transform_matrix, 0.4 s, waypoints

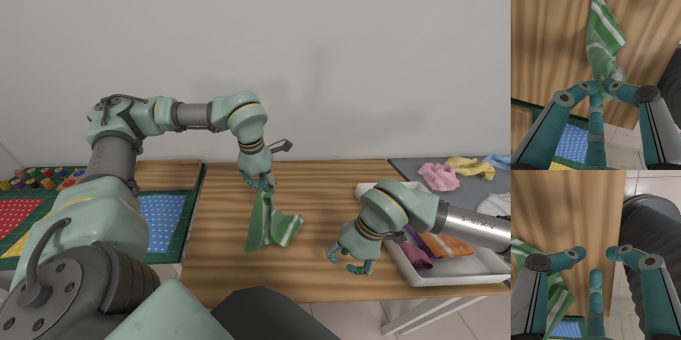R 433 15 930, 1 7 -100, -99 -15 -2, 30, tips 0 -23 147, 20 12 147, -20 11 147. L 430 290 1048, 21 -4 -98, -11 -99 2, 2, tips 0 17 147, 5 0 149, -5 -2 149. Base. Head 37 39. Camera 94 54 1440, 62 47 -63, 61 -80 0
right matrix: 0.148 -0.989 0.008 0.433 -0.987 -0.147 0.068 0.015 -0.066 -0.018 -0.998 0.930; gripper: 0.030; thumb: 0.000 -0.023 0.147; index: 0.020 0.012 0.147; middle: -0.020 0.011 0.147
left matrix: 0.971 -0.113 0.209 0.430 -0.106 -0.993 -0.043 0.290 0.212 0.020 -0.977 1.048; gripper: 0.002; thumb: 0.000 0.017 0.147; index: 0.005 0.000 0.149; middle: -0.005 -0.002 0.149
base: 0.000 0.000 0.000
head: 0.650 0.682

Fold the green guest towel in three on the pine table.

right middle: -0.020 0.012 0.147
left matrix: 0.971 -0.121 0.206 0.409 -0.107 -0.991 -0.079 0.313 0.214 0.055 -0.975 1.021; gripper: 0.019; thumb: 0.000 -0.001 0.138; index: -0.022 0.013 0.128; middle: 0.022 0.013 0.128
head: 0.649 0.682
